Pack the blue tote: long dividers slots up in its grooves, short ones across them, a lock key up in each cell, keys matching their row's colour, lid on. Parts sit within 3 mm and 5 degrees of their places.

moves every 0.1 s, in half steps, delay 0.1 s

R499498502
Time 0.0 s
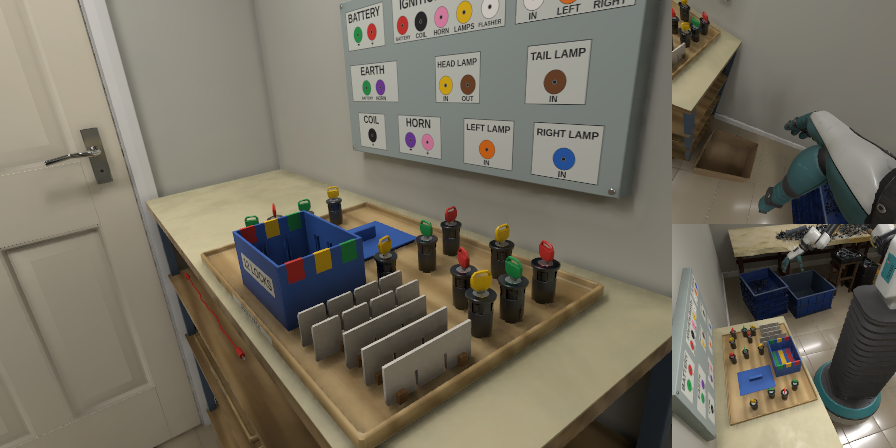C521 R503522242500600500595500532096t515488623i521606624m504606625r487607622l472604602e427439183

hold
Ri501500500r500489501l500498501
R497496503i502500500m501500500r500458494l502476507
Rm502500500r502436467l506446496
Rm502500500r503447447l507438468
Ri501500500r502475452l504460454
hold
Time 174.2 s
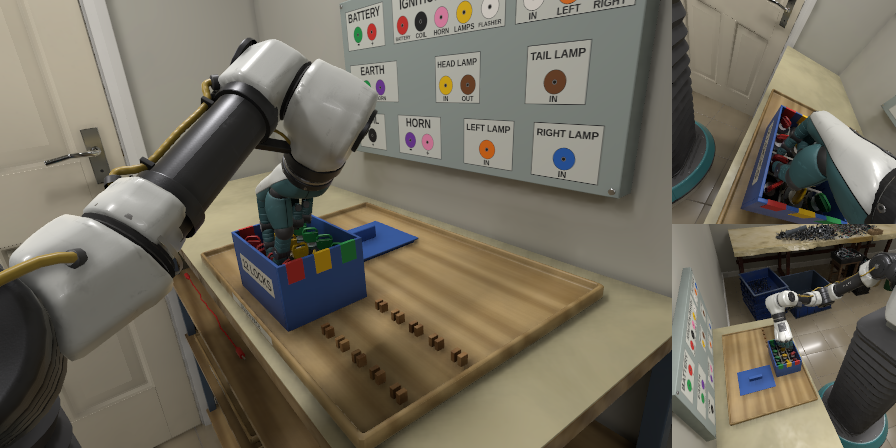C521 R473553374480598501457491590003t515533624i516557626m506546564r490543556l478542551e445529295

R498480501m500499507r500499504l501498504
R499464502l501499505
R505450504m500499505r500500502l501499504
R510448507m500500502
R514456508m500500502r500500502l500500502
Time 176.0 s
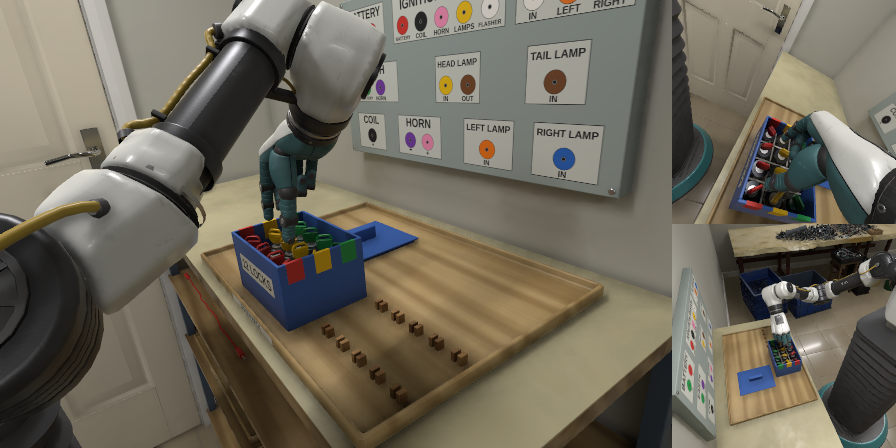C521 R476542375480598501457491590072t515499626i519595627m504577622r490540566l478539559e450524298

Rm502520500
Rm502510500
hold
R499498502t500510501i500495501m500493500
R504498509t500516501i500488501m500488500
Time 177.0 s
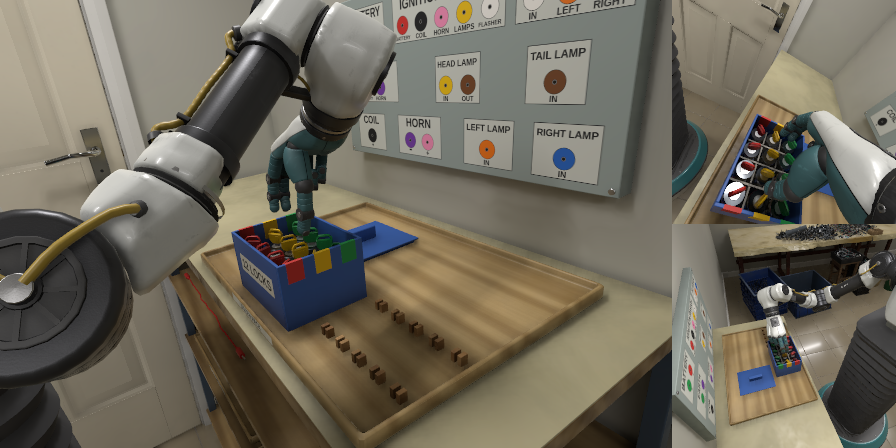C521 R482542384483599502455491589061t515510624i524587626m506587625r490540566l478539559e450527318

R554496596502492486500t500510500i500489500m500488500
R556496599504492487500t500509500i500488500m500488500
R553498594504492487500t500509500i500487500m500488500
R551502587504494487500t500501499i500498499m500498499
R542514572503496488500t501507498i500496499m500496499r500500498l501500499
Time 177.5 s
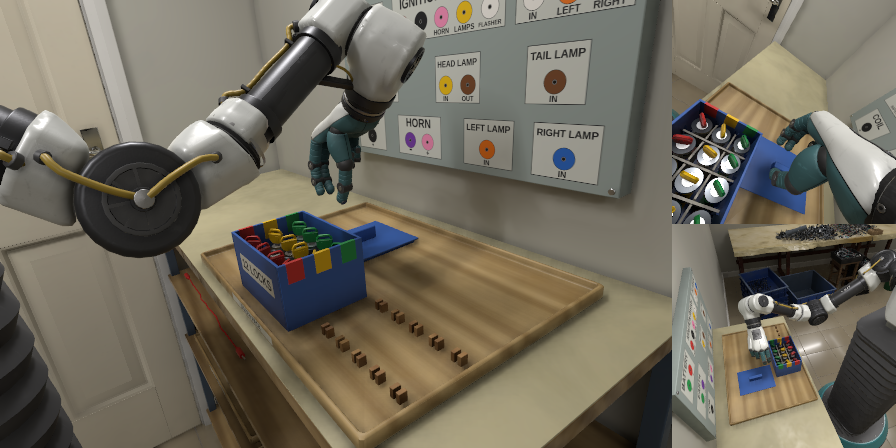C521 R496542407492600503449493585028t515526625i524569626m506569625r490540566l478539559e452517348

R531526552503496490500t500501500i500498500m500499500r500500501l501500500
R517542528t501506499i500494499m500495499r500500499l500500499
R507552510t501509498i499493499m500494499r500500497l500500498
R501554502t500500501i500499500m500499500r500500501l500500501
R498548499t500503500i500499500m500499500r500501500l501500500
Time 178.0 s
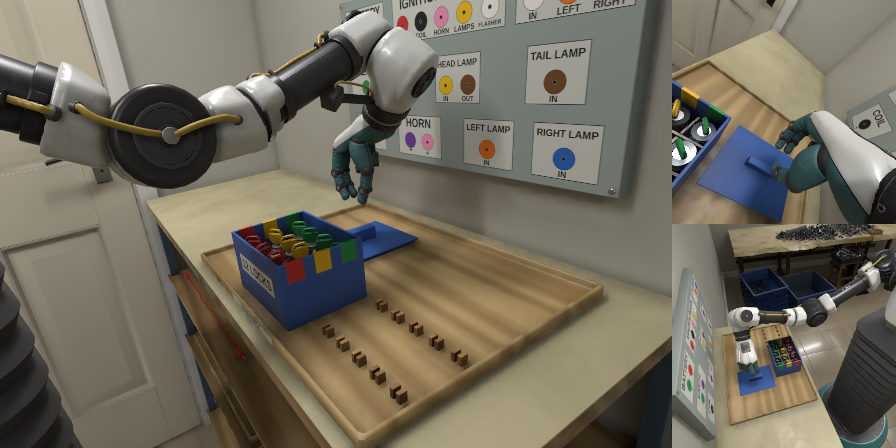C521 R502552417496600504446495584015t516533623i523563624m506564624r490540564l479539558e452510355

R496534499t499497501i500502501m500501501r500500502l500500502
R496522499t499497501i500502501m500501501r500500501
Rl500500501
hold
Rt500499500
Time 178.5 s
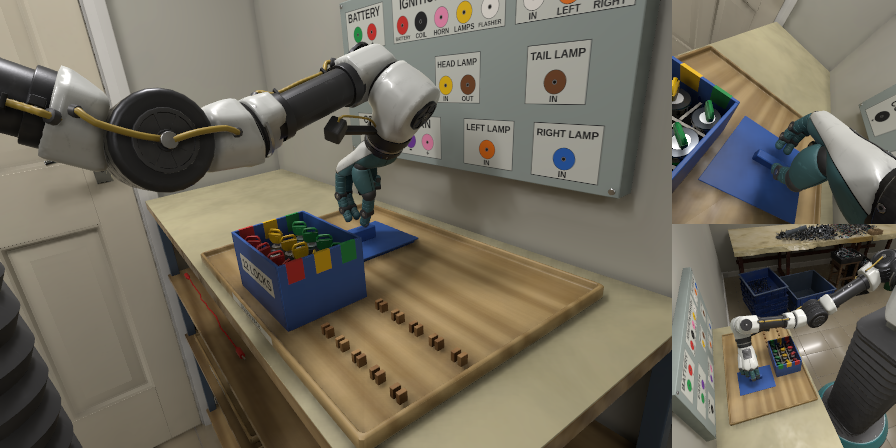C521 R502559417497600504446495584022t515529625i523566626m506565625r490540566l479539560e451511356

hold
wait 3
R497496497
hold
hold
hold
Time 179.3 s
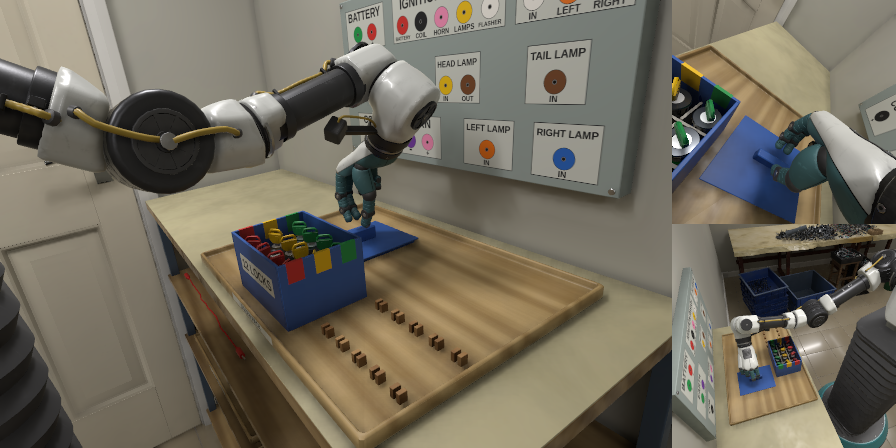C521 R502558416497600504446495584022t515529624i523566626m506565625r490540566l479539560e451511355

R494504500
R494516500501500498500
R494526500
R496528501t500505500i500494500m500495500
R496522501
R496514501t500505500i500493500m500495500
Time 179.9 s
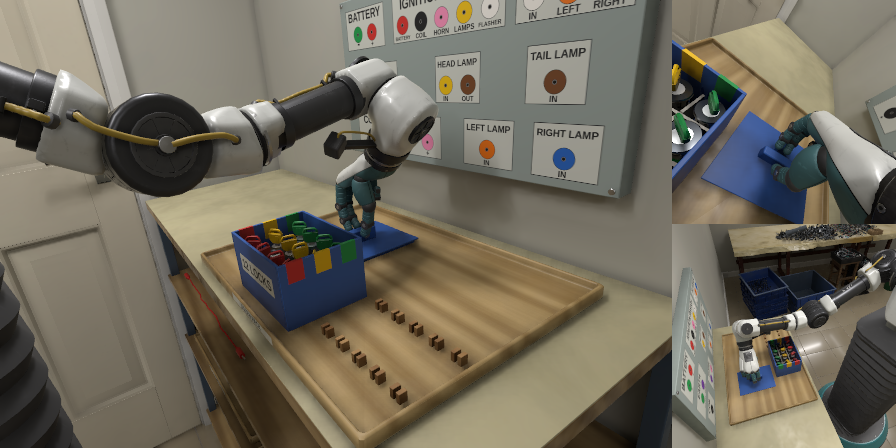C521 R501564417497600504446495584015t515532624i524562626m506562625r490540566l479539560e451512356

Rt500505500i500493500m500495500
Rt500499500i500495500m500495500
Rt500501500i500497499m500499500
Rt501512496i499494497m500496497r500500499l500500499
R499496498t503524491i498490495m499492495r500500497l501500497
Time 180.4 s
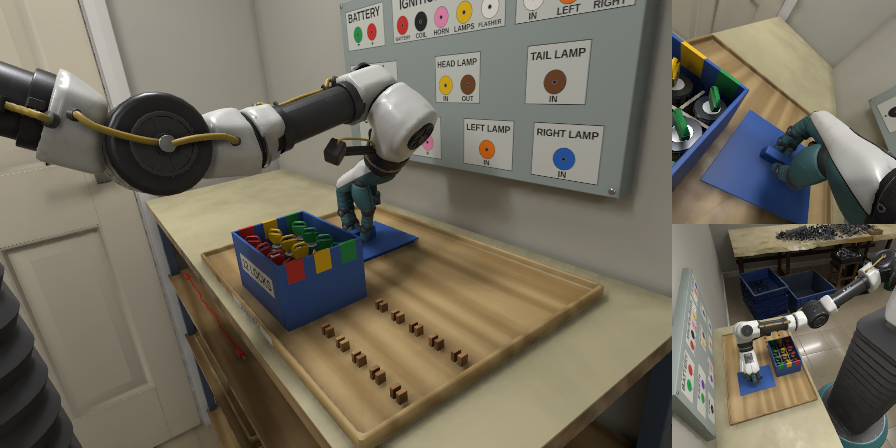C521 R501565417498600505446495584011t515532625i524557626m506558625r490540566l479539559e451512356

R498492499t504531487i497486494m499488494
R496482499t504529488m499488494r500500497
R496468501t504527488i497485494r500500497l501501497
R496438499
R496406499r500500497
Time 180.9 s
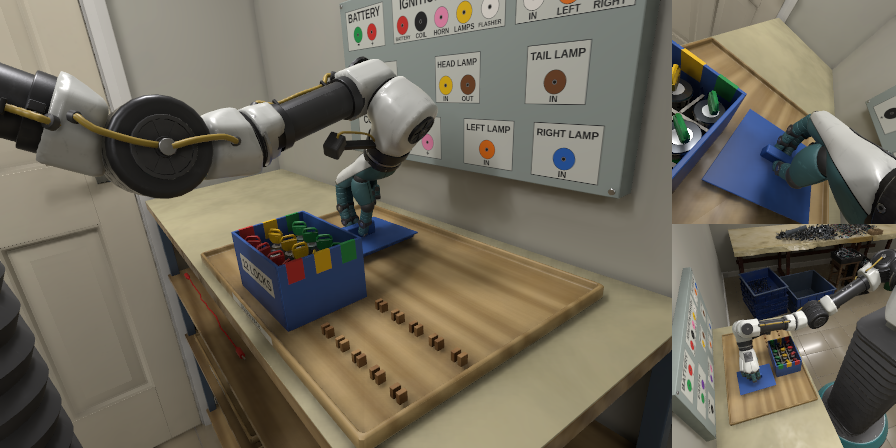C521 R501561417497600505446495584008t515535624i524558625m506558625r490540561l479540555e451512355

R496386499r500500497l500500498
R494390498500502500500
R493410494500508500500r500501497l500500498
R487436486500518500500
R477466471498536499500
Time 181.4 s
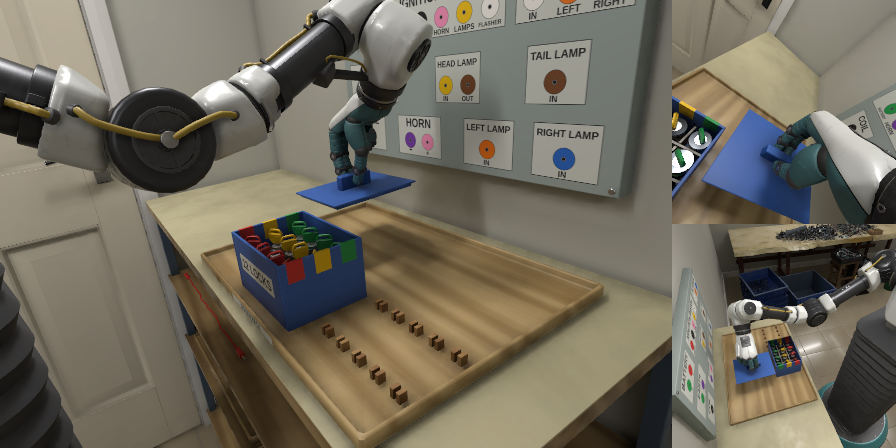C521 R501538416498600505451495587008t515535624i524558625m506558625r490541557l479540552e452512353

R470486460498550499500r499501499l500501499
R462496450498564501500
R457496444498572501500
R454494441496578501500r500502499l500501499
R454496441496578501500
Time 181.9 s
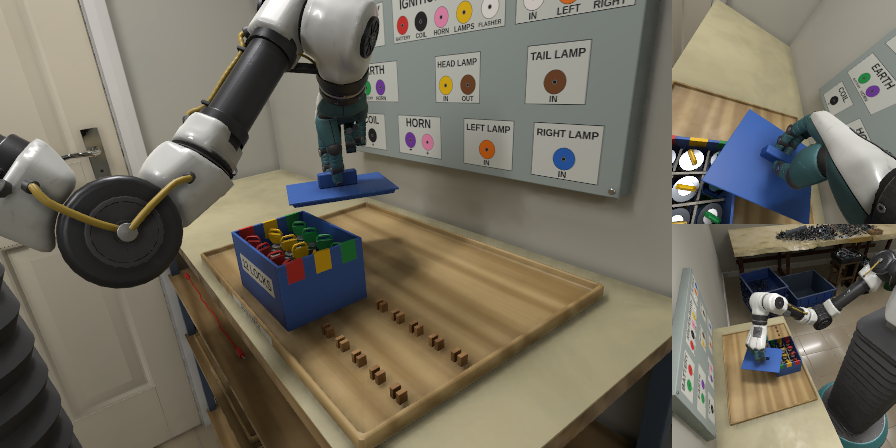C521 R493537404500600503501497600008t515535624i524557625m506558625r490542556l478541551e442531337

R454496441496580501500
R456496442498578501500
R458496443498578501500
R458496443497578503500
R461500447495572503500
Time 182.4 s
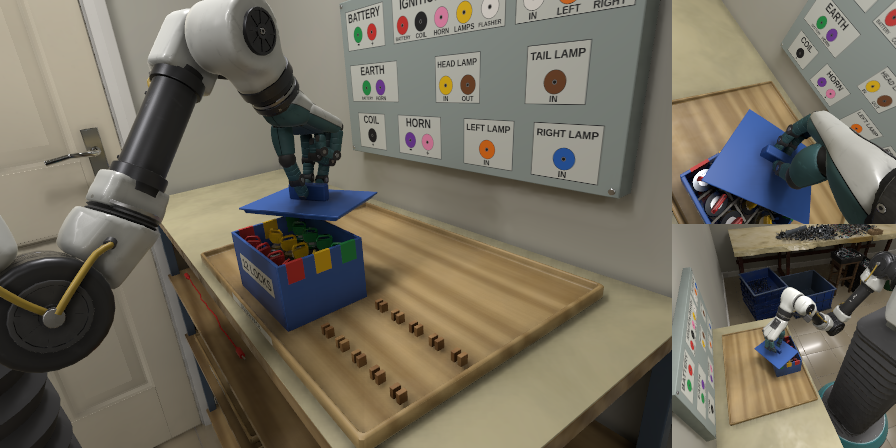C521 R483537389500600501561499579008t515535624i524557625m506558625r490543556l478542551e424543333

R465502453495562503500
R474508468495544503500
R485512481498526501500
R493512494
R498506499498504499500
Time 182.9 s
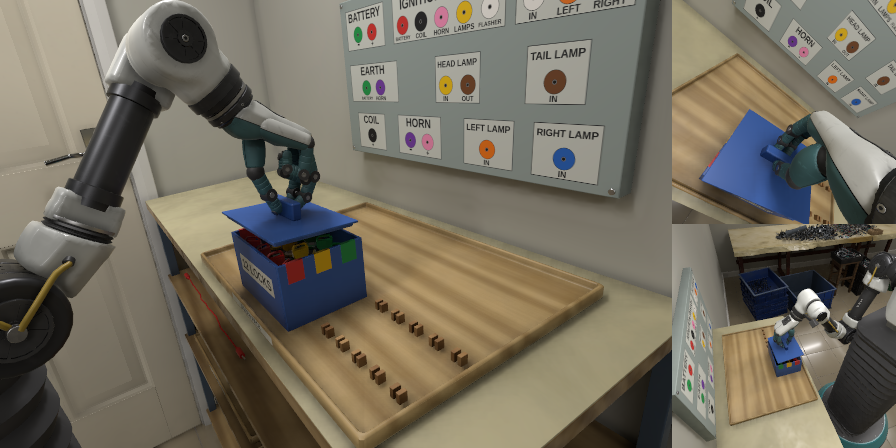C521 R478539382499600500584501554008t515535624i524557625m506558625r490543556l478542551e412546338

hold
R498496501
R496496501
R496500501
R497508503500504500500
R497514503501506498500
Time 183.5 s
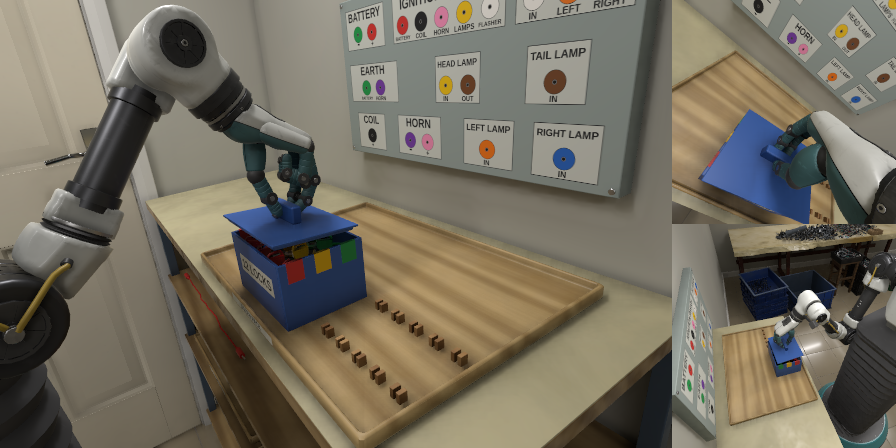C521 R477540382499600499584502554008t515535624i524557625m506558625r490543556l478542551e411546338

R497514503501506498500
R499508504
R503502505
R505498505
R505496504
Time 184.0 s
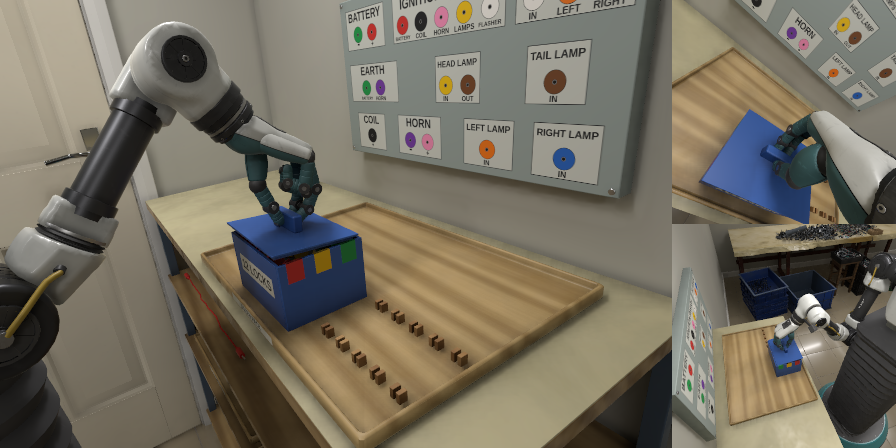C521 R478543383499600499586501551008t515535624i524558625m506558625r490543556l478542551e409547338

R501496502
R498498501503500497500
R494500498506500493500
R492502498507500490500
R492504498505500491500
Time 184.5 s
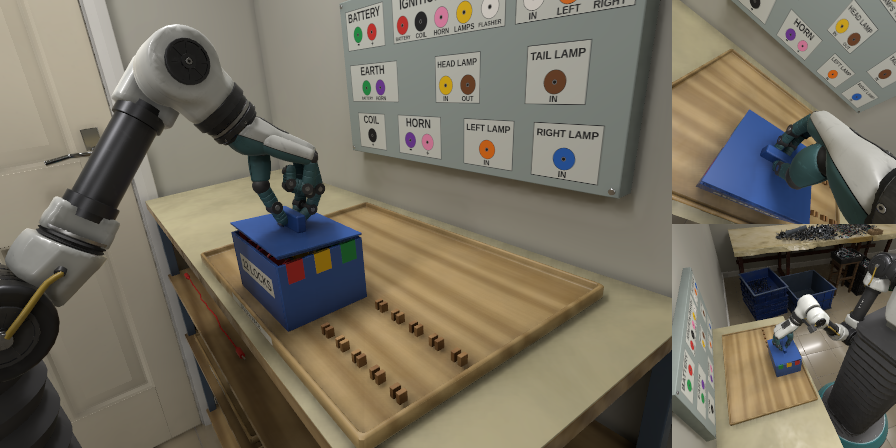C521 R479544383502600502586498551008t515535624i524557625m506558625r490543556l478542551e407548337

R494504498
R496508499
R498510499
R498512501
R498510501
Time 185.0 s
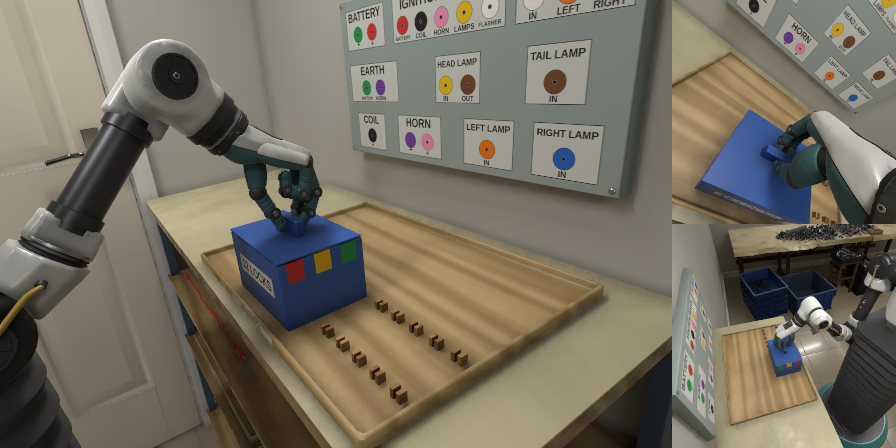C521 R478545383505600503586494551008t515535624i524557625m506558625r490543556l478542551e404548335

Rt503517495i498490497m499492497
Rt500503500i500498500m500499500
R498504501t500498500i500502500m500502500
R498500501t500497500i500504500m500504500
R498494501t500495499i500508499m500506499r500499501l500499501
R498484501t500494500i499507499m500506500r500499502
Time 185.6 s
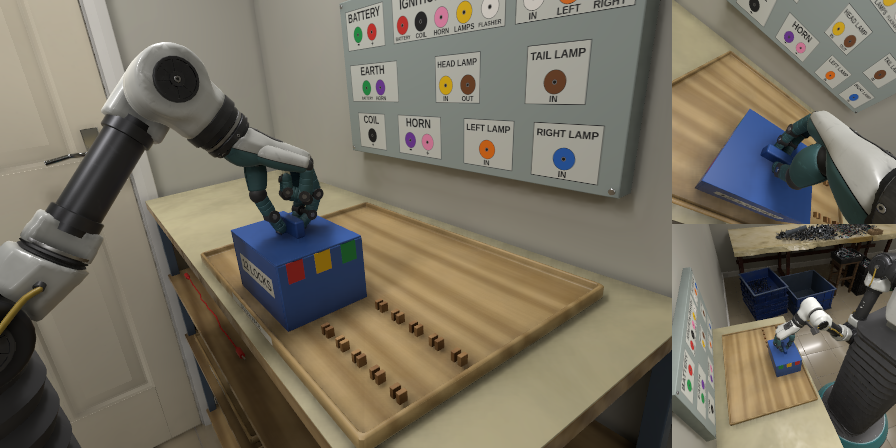C521 R478546383505600503586494551014t515532624i525560626m506561625r490543556l478542551e404548335

R498476501t500497500i499504499m500503500r500498506l500499504
R498468501i499501500r500499504l501499504
R499458502t501496500i500504500m500504500r500497504l501499506
R503444503r500499505
R509432507l500499504
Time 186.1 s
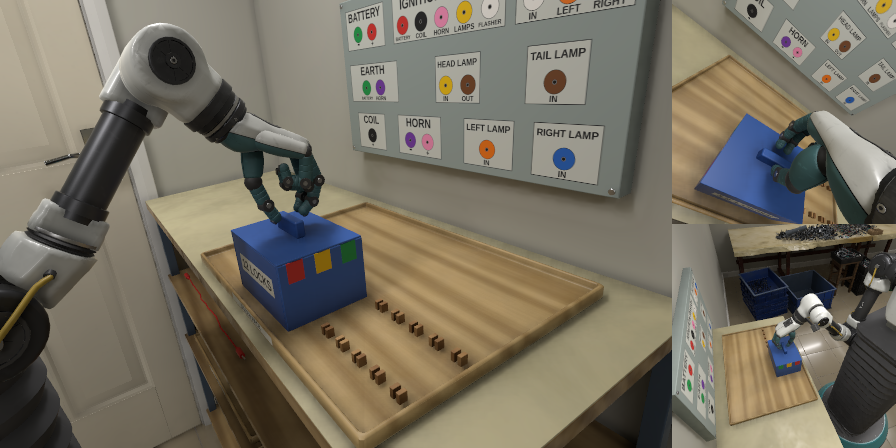C521 R478539383505600503586494551026t515526624i524567625m506567625r490540562l479539556e408546340

R517424513t500499500l500500502
R522428517
R526440520r500500501
R520456516
R512476510
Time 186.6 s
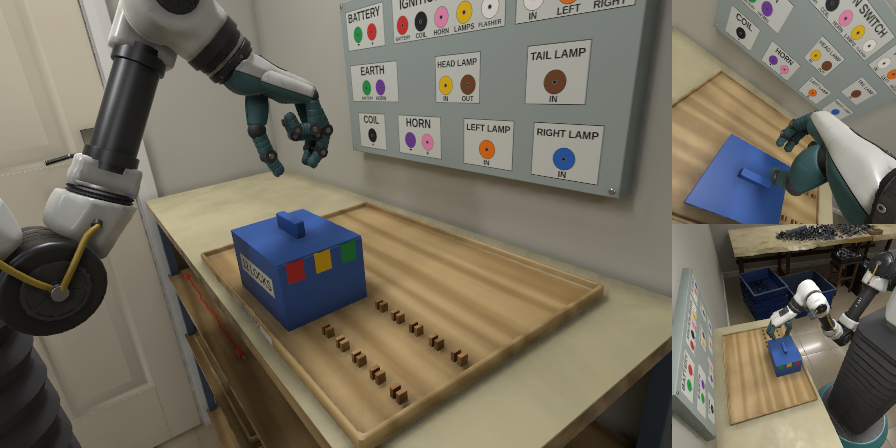C521 R483524386505600503586495551030t515524624i524570625m506570625r490540566l478539559e421539349

hold
hold
R496496499
hold
hold
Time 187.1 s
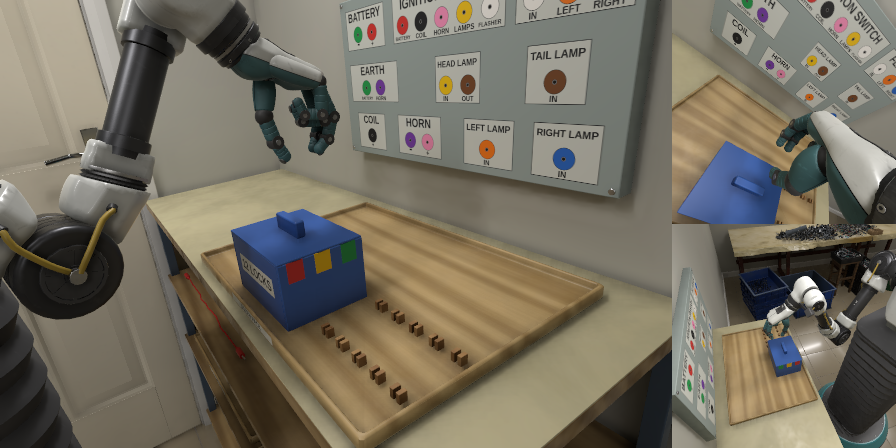C521 R484522387505600503586494551030t515524624i524570625m506570625r490540566l478539559e422538349

hold
hold
hold
hold
hold
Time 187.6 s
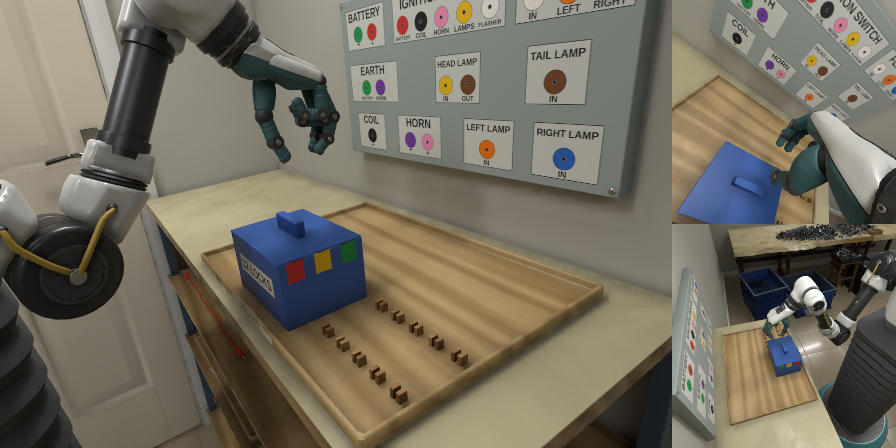C521 R485522387505600503586494551030t515524624i524570625m506570625r490540566l478539559e422538349

hold
hold
hold
hold
hold
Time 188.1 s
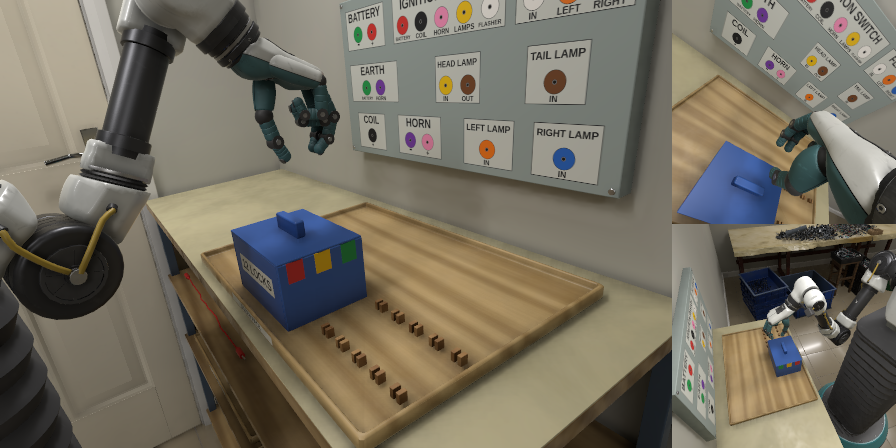C521 R485522387505600503586494551030t515524624i524570625m506570625r490540566l478539559e422538349

done
